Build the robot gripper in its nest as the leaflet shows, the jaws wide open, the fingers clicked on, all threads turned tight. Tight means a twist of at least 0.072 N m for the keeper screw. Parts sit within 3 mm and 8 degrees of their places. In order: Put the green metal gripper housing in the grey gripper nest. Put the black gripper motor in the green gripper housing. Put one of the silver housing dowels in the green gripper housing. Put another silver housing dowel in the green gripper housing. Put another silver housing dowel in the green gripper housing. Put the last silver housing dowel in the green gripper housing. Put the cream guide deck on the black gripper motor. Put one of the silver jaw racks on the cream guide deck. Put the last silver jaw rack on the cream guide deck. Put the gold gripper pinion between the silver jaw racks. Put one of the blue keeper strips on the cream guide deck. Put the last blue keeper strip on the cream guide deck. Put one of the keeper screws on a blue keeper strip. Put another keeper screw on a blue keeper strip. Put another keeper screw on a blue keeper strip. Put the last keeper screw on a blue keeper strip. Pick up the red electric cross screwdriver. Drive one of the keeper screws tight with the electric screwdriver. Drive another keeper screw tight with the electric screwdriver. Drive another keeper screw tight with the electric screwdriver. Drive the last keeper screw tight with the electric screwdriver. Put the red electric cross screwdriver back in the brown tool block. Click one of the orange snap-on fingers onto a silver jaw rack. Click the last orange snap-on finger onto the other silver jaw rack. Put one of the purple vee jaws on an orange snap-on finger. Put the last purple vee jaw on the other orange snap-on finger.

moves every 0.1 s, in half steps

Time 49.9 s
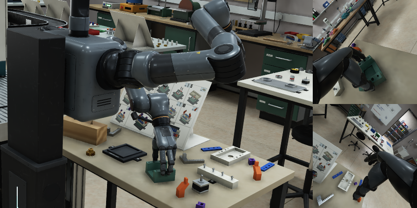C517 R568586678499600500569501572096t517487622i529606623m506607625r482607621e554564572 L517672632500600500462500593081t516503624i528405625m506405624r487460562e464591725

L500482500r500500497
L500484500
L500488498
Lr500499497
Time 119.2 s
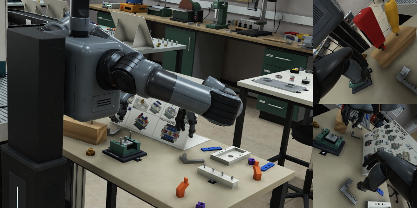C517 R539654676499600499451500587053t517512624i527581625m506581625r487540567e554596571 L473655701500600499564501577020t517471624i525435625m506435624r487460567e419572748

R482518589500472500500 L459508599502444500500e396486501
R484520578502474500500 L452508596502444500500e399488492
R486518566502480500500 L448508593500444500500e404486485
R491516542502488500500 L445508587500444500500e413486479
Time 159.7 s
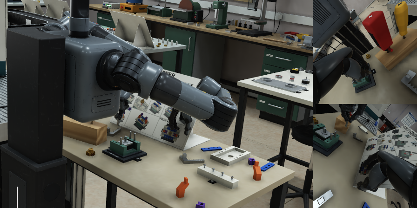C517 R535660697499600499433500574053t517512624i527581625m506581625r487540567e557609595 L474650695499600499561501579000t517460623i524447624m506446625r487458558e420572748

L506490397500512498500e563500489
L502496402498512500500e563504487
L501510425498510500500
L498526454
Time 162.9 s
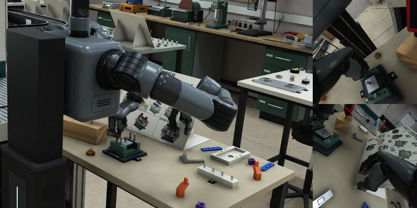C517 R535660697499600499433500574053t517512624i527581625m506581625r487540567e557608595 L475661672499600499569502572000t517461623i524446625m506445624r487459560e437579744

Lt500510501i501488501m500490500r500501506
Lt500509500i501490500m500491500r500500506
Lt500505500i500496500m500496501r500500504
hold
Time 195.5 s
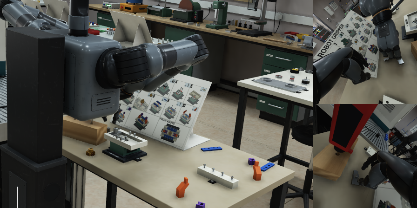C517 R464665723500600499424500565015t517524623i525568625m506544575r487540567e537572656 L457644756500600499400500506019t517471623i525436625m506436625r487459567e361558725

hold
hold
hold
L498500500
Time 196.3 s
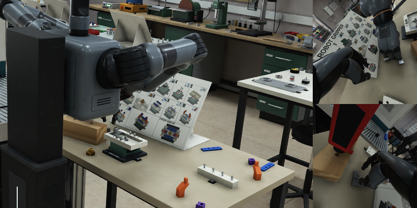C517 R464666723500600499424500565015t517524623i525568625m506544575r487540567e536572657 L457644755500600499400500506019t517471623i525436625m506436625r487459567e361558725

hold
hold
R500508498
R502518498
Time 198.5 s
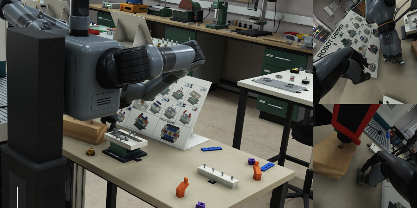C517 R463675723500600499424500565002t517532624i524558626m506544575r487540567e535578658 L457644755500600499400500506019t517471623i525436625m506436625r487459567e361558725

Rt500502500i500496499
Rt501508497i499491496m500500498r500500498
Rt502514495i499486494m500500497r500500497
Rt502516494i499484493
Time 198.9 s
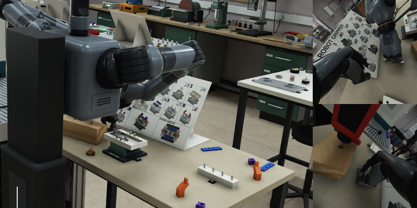C517 R463675723500600499424500565000t516533623i524555625m506544573r487540565e535578658 L457644755500600499400500506019t517471623i525436625m506436625r487459567e361558725

Rt502516495m500500497r500500497
R500496500m500500497r500500497
R500490500m500500497
R500484500t504515495m500500497r500500497
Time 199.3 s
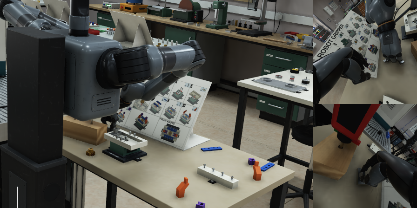C517 R463674723500600499424500565000t515534623i524555625m506544570r487540562e535578658 L457644755500600499400500506019t517471623i525436625m506436625r487459567e361558725

R500484500
R500488498m500500497r500500497
hold
Rt505515495m500500497r500501498
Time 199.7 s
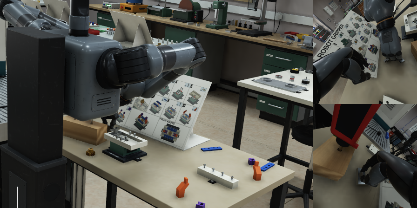C517 R463672723500600499424500565000t515534623i524555625m506544566r487540558e535576657 L457644755500600499400500506019t517471623i525436625m506436625r487459567e361558725

hold
R500496500
R500486500m500501498r500501499
R502474498500498500500
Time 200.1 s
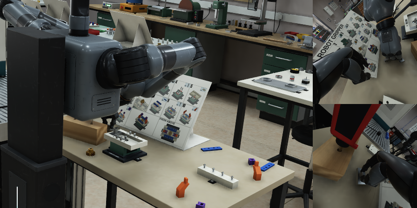C517 R463671723500600499424500565000t515534623i524555625m506544564r487542557e536575657 L457644756500600499400500506019t517471623i525436625m506436625r487459567e361558725

R506452487502492500500
R512432475502486500500
R523424457502476500500
R532426439502466502500
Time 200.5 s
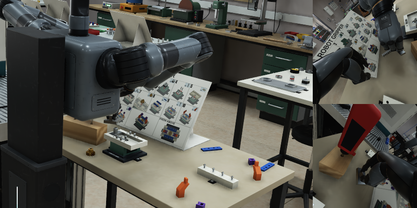C517 R466658718500600501418499557000t515534623i524555625m506545563r487542557e542569651 L457644756500600499400500506019t517471623i525436625m506436625r487459567e361558725

R537434426505458503500
R542444419505452503500
R543454415503450504500
R545458414503448504500
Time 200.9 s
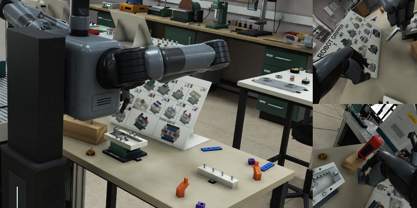C517 R475646702497600505404496527000t515534623i524555625m506545563r487542557e554572633 L457644755500600499400500506019t517471623i525436625m506436625r487459567e361558725

R545462413503448504500
R547468410503446506500
R546474408501444506500
R546484408501444506500t506515495r500501500
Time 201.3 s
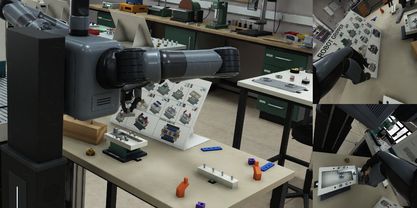C517 R484638683491599506401492488000t516534623i524555625m506545563r487542557e560573617 L457644755500600499400500506019t517471623i525436625m506436625r487459567e361558725

R545508413499448506500
R541534421499454504500
R527556448498468502500
R514566475498484500500
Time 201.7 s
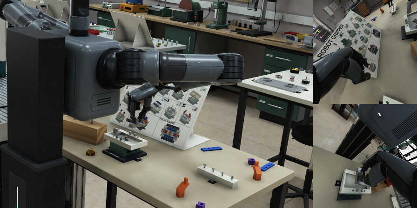C517 R492644667486599503410488457000t517534623i524555625m506545563r486543557e562577608 L457644755500600499400500506019t517471623i525436625m506436625r487459567e361558725

R505556493498494500500
R500538498
R500524498
R500518498
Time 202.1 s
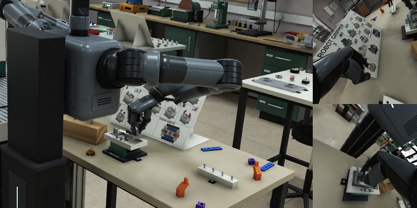C517 R493653666485599502412488455000t518534623i524555625m506545563r486543557e561582610 L457644756500600499400500506019t517471623i525436625m506436625r487459567e361558725

hold
R500502500
hold
hold
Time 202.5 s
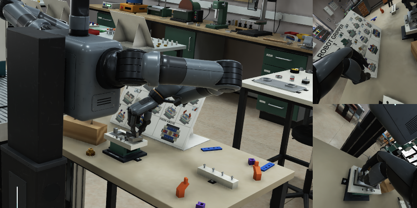C517 R493655666485599502412488455000t518534623i524555625m506545563r486543557e561582610 L457644755500600499400500506019t517471623i525436625m506436625r487459567e361558725

R500498498504494501500
R500498498509490504500
R500502500
R500506500t503515495
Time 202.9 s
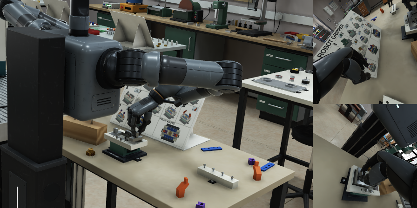C517 R493655666483598505414488450000t518534623i524555625m506545563r486543557e561583609 L457644755500600499400500506019t517471623i525436625m506436625r487459567e361558725

R500504500500498500500
hold
hold
hold
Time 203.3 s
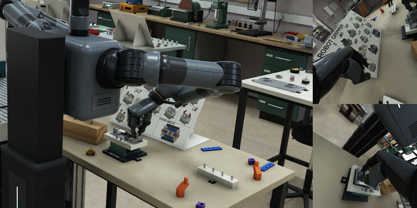C517 R493656666483598505414488450000t517534623i524555625m506545563r486543557e561583610 L457644755500600499400500506019t517471623i525436625m506436625r487459567e361558725

R498498498500502500500
R498502498
R500506500
R505506503502500500500
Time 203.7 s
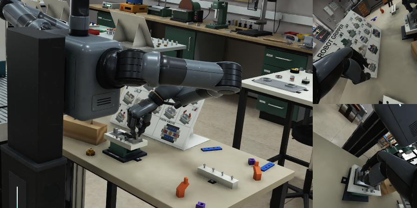C517 R493657666483598505414488450000t517534623i524555625m506545563r486543557e561584610 L457644755500600499400500506019t517471623i525436625m506436625r487459567e361558725

R505502505
R503502504502500500500
R500506502
R500504500502500498500
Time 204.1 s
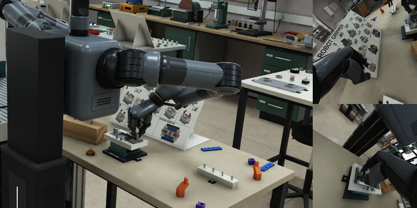C517 R493658667484598506414489450000t517534623i524555625m506545563r486543557e561584610 L457644755500600499400500506019t517471623i525436625m506436625r487459567e361558725

hold
hold
hold
R500502498504500499500
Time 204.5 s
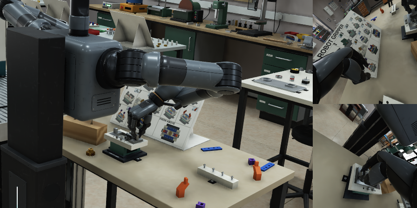C517 R493658667484599507414490450000t517534623i524555625m506545563r486543557e561584610 L457644755500600499400500506019t517471623i525436625m506436625r487459567e361558725

R499506496508500499500
R499508496508502499500
R497506496508502499500
R497504496506500497500
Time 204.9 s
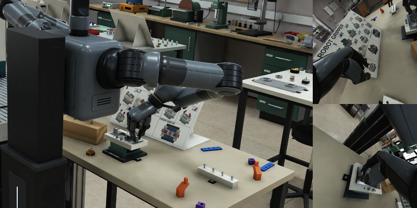C517 R493660666486598513413494451000t517534623i524555625m506545563r486543557e562584607 L457644755500600499400500506019t517471623i525436625m506436625r487459567e361558725

R500502498
R502500498
R505500495
R503500495502500500500
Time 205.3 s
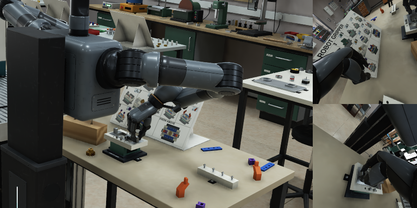C517 R493660666487598513413495450000t517534623i524555625m506545563r486543557e562584606 L457644756500600499400500506019t517471623i525436625m506436625r487459567e361558725

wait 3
Rt501508498i499492497
Rt499500500i500499500
Rt500499500i500501500
Rt500499500i500502500
Rt501498500i500502500
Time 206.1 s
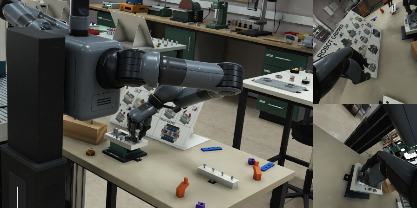C517 R493660665487598514413495450004t516531624i524557625m506545563r486543557e562584606 L457644755500600499400500506019t517471623i525436625m506436625r487459567e361558725

Rt501498500i500503500
Rt501493500i501509500m500499504r500499504
Rt500495500i501508500m500498507r500499505
Rt500497500m500499508r500499505
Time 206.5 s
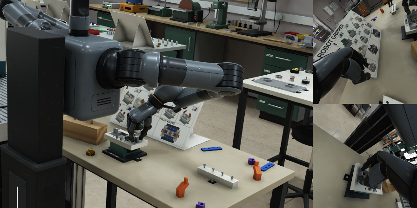C517 R493660665487598514413495450011t517526624i525564625m506544566r487542560e562584606 L457644755500600499400500506019t517471623i525436625m506436625r487459567e361558725

Rm500500507r500499505
R500496500m500500505r500499504
R500490500r500499504
R500480500m500500502
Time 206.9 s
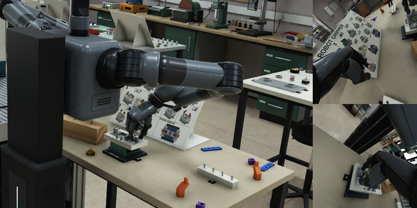C517 R493658666487598514413495450013t517526624i525566625m506543574r487541566e562583606 L457644755500600499400500506019t517471623i525436625m506436625r487459567e361558725

R500472498
R500468498
R500468500
R500476500
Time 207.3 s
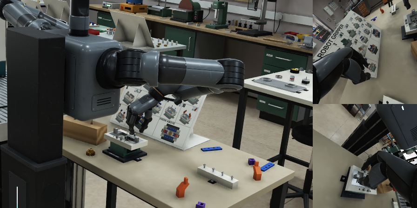C517 R493652665487598514413495450013t517526624i525566625m506544575r487541566e562580604 L457644755500600499400500506019t517471623i525436625m506436625r487459567e361558725

R500488500
hold
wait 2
Rt500499500i500502500m500500501
Rt499491502i501512502m500501512
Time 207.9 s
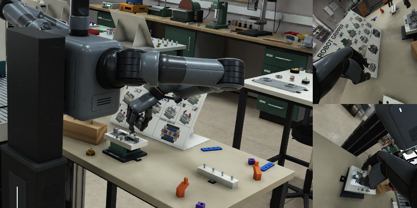C517 R493651665487598514413495450014t517526624i525567625m506544576r487541566e562579604 L457644755500600499400500506019t517471623i525436625m506436625r487459567e361558725

Rt499477502i502522502m500515534
Rt500468500i503533499m500538546
Rt501470496i503529496m500558536
Rm500545517
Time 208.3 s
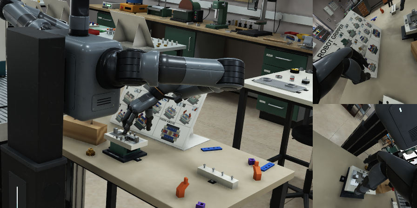C517 R493651665487598514413495450085t517493623i529602625m506587625r487541566e562579604 L457644755500600499400500506019t517471623i525436625m506436625r487459567e361558725

Rm500527502
Rt500496499m500512499
hold
Rm500504500
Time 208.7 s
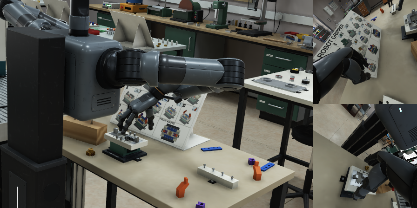C517 R493651665487598514413495450096t517487622i529606623m506606624r487541566e562579604 L457644755500600499400500506019t517471623i525436625m506436625r487459567e361558725

hold
R498500498t500511502i499491502m500494500
R492496489498500500500t500517502i499485502m500488500
R482496477498500498500t500517501i499485501m500488500
R465502462497502496500t500512500i499489500m500488500
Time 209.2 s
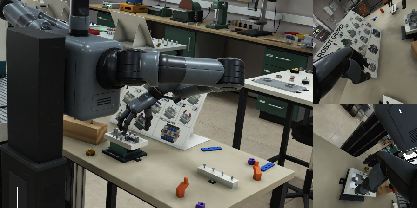C517 R491651663487598513413495450077t517502624i528593625m506596624r487541566e562579603 L457644755500600499400500506019t517471623i525436625m506436625r487459567e361558725

R446512451495502495500t500511500i499490500m500488500e501494504
R429520448493502493500t500514500i499489500m500488500
R418526460491502494500t500515500i499489500m500488500
R408530484491502494500i499489500m500488500
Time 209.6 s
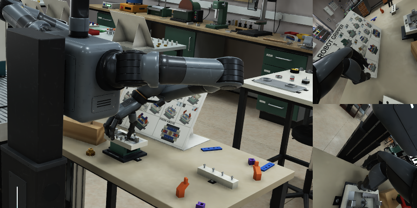C517 R477655653492599508412497452048t517516624i527580625m506582624r487541566e561580609 L457644755500600499400500506019t517471623i525436625m506436625r487459567e360559725

R408532509491502494500t500502500i500495500m500489500
R415532536493502493500t500501500i499494500m500495500
R425530554493502495500t500498500i500498500m500501500
R438528560493500495500t500504499i500496499m500499499
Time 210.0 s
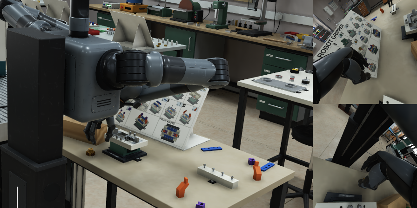C517 R459662658498600501412499453036t517520624i526572625m506574625r487541566e553587635 L457644756500600499400500506019t517471623i525436625m506436625r487459567e360559725

R455524553t500502500i500499500m500498500
R474520537500502498500t500504499i500497499
R487512521t500499500i500500501m500500501 L502500498
R497506509t500501500i500499500m500499500
